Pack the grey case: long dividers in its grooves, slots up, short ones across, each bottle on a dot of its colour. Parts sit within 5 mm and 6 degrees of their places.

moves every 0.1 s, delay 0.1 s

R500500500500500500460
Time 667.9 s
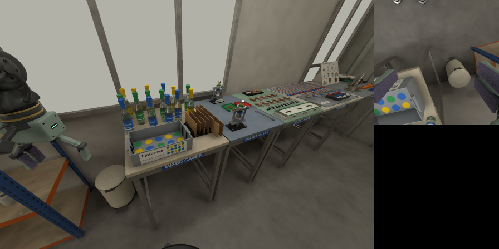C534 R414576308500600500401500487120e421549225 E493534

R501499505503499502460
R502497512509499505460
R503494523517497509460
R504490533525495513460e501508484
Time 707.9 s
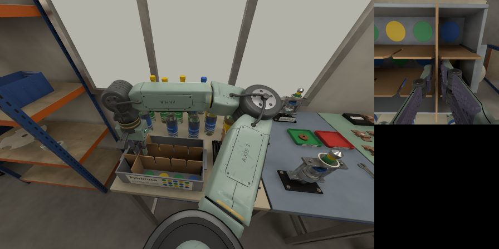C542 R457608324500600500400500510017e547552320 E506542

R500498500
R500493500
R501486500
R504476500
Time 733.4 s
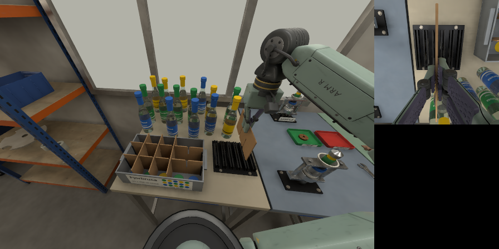C542 R555580332500600500401500510002e589551254 E506542

R452500490e493486509
R447501489498500501500e491484512
R445500489498500501500e489483515
R445500489498500501500e489486520
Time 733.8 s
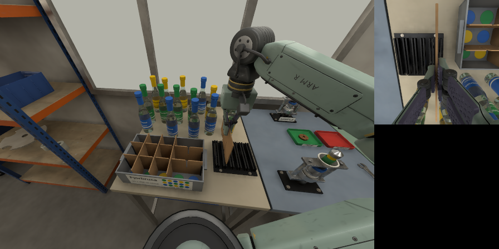C542 R536579328500600498401501510002e586545258 E506542

R444500489498500501500e491495530
R446501489e490496532
R451502490498500501500e489494529
R460502491e490500530
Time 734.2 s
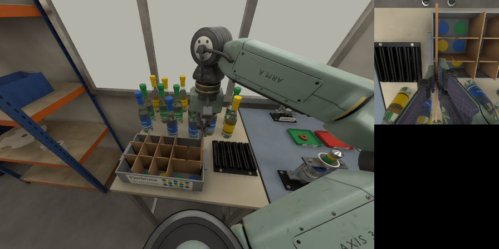C542 R513579323500600496401501510002e581541269 E506542

R473502494e494506525
R485502497
R494501499
hold
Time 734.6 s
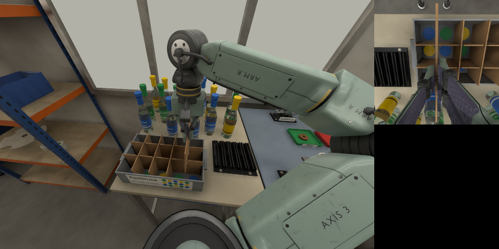C542 R503580321500600494401501510002e578541278 E506542

hold
hold
hold
R500505499
R500511499
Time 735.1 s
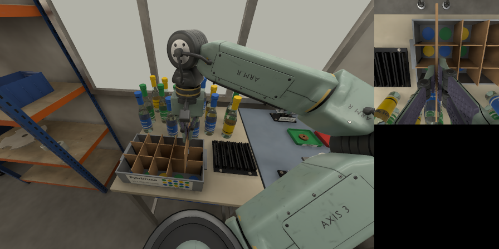C542 R503580321500600494401500510002e578541278 E506542

R500514499
R500514500
R500512500
R500509502499500500500
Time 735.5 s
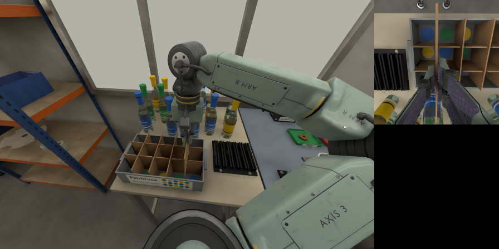C542 R503586320500600494401500510002e579543279 E506542

R500506503
R500505504500500500500
R500504502502500500500
R500505499504500500500
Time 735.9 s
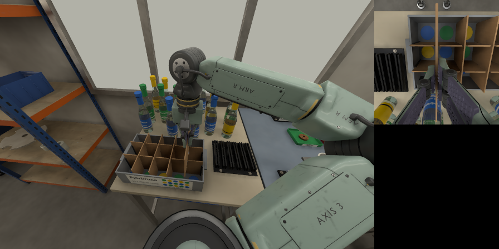C542 R503588322500600494401501510002e579545280 E506542

R500508498505500500500
R500512497504500500500
R500519498503500500500
R500523498e503506498
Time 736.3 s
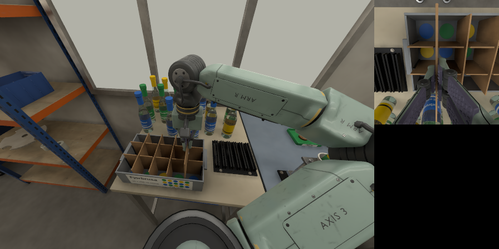C542 R503592320500600500401500510002e581546278 E506542

R500523499e503505499
R500522499
R500522499
R500521499
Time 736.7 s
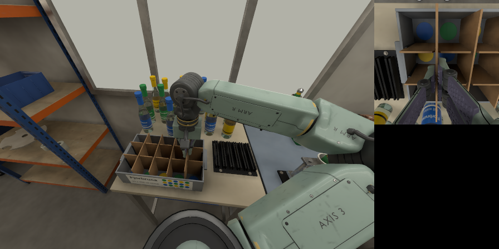C542 R503602320500600500401500510002e582549278 E506542

R500516500
R500510500
hold
R500501500
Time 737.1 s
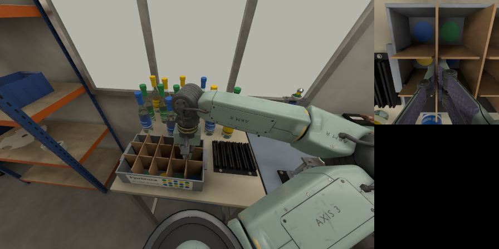C542 R503608320500600500401500510002e583552279 E506542

hold
hold
R500500500
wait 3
R500500500500500500512
hold
hold
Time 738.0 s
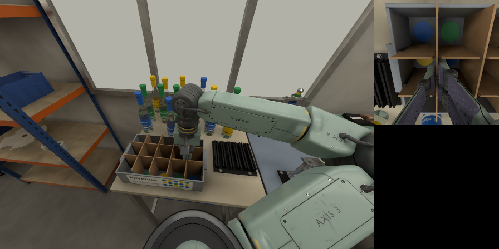C542 R503608320500600500401500510006e583552278 E506542

hold
hold
hold
R500498500
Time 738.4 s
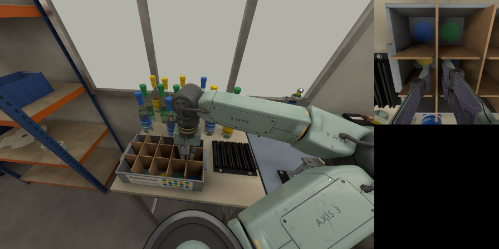C542 R503608320500600500401500510018e583552278 E506542

R500492500
R500482500500502500500
R500468500499506501500
R500456500497512504500
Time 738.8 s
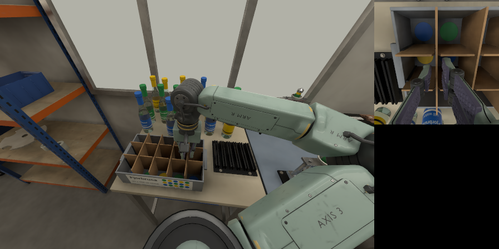C542 R503603320500600500401500512018e583551278 E506542

R499449500495520508500
R498445501493528510500e498490493
R498445503492531510500e497491495
R496450508492531511500
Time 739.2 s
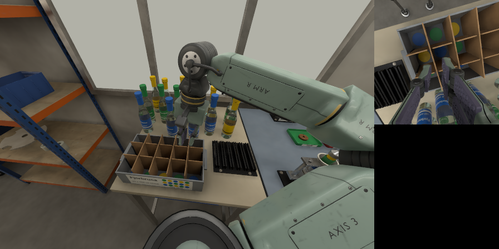C542 R503582320488599495410491542018e582545274 E506542

R493458514492531511500e495493502
R490465521492531511528e496501513
R487472528492531511500e495505521
R484479536492531511500e494505522
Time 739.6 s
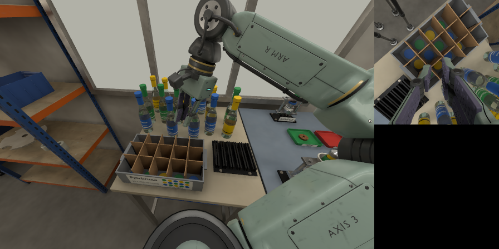C542 R499565326470595493438486577020e580543275 E506542

R481488543492531511500e492507526
R479494548493531511500e491513531
R478498551493531511500e490512529
R478499552494530510500e489513529
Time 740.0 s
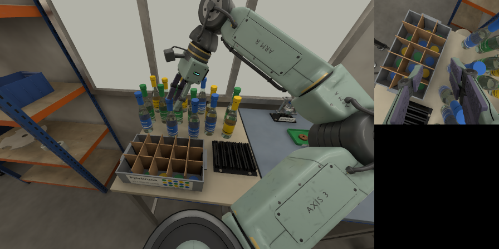C542 R492560344454589499478490597046e577546286 E506542

R478500550494529510500e489510525
R481500543495525509500
R487501531497518506500
R493500518499510504500
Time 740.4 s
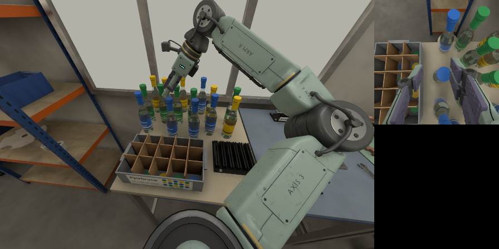C542 R483560363445583510516499599046e572549296 E506542

hold
hold
R500500500
R500500500500501500500
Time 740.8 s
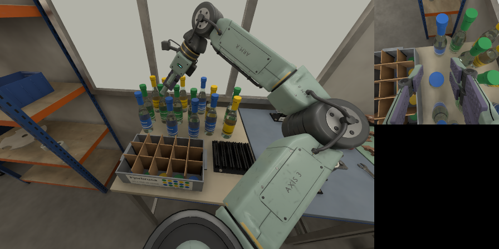C542 R482560366444582512522500598046e571549297 E506542

hold
hold
R500505500
R499511500
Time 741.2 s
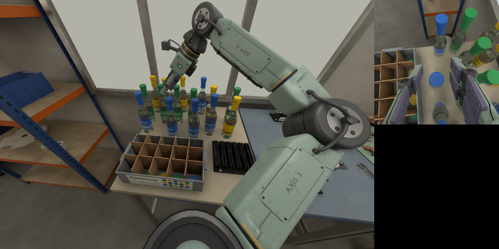C542 R482560366444582513523500597046e571549297 E506542

R499520500
R500527500
R501529500500499499500
R500525500
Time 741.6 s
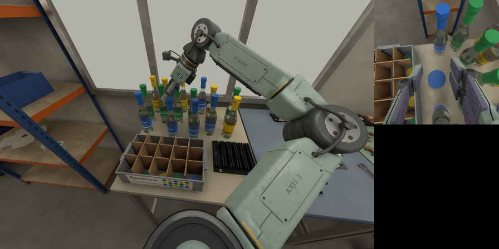C542 R482569366444582513523500597046e573552297 E506542

R500519500
R500513500
R500507500
R500503500
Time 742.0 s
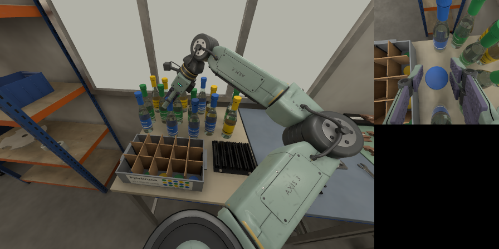C542 R482576366444582512522500598046e575556297 E506542

hold
R500500500500500500460
R500500500500500500460
R500500500500500500460
R500500500500500500460
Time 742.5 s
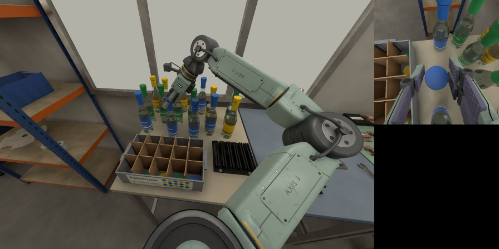C542 R482576366444582512522500598037e575556297 E506542

hold
hold
hold
hold
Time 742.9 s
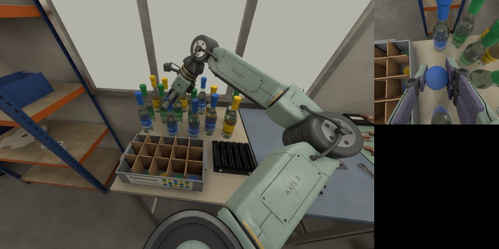C542 R482576366444582512522500598030e575556297 E506542

R500496500
R500490500
R500478500
R500464499
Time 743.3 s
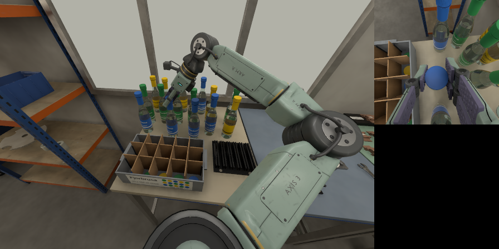C542 R482574366444582512522500598029e574556297 E506542

R500451499
R499444498e485479505
R495449493e486487508
R489459483501499501500e489496510
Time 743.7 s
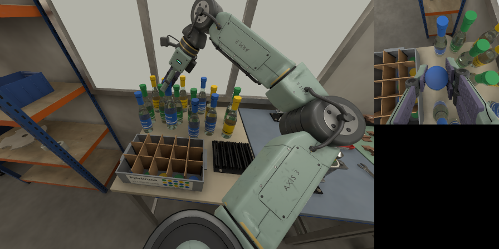C542 R482554365445582512522501598029e570548298 E506542

R481472472e494500507
R474485461501498501500
R471495455500497500500
R471498453500496500500e500500501
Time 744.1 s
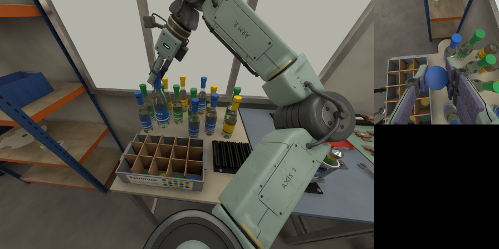C542 R473545352444582512520499598029e567546301 E506542

R471499453500496500500e496504508
R470500453500497500500
R469499452499497500500
R469498452499497500500e489493507
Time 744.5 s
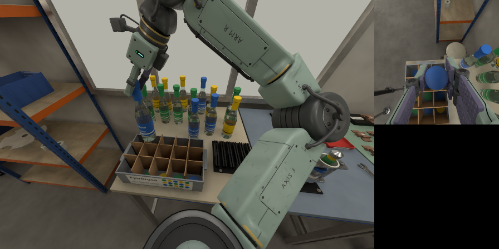C542 R461545333443582509516500599029e566546301 E506542

R471500455500497500500e486499514
R473504459500497500500
R478505466500497500500
R486505478500498500500e493498505
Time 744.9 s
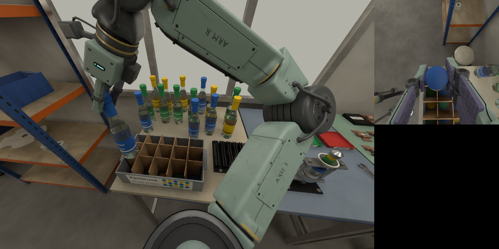C542 R449546315443582507512500599029e561544305 E506542

R493503488e494504508
hold
R500500499
hold
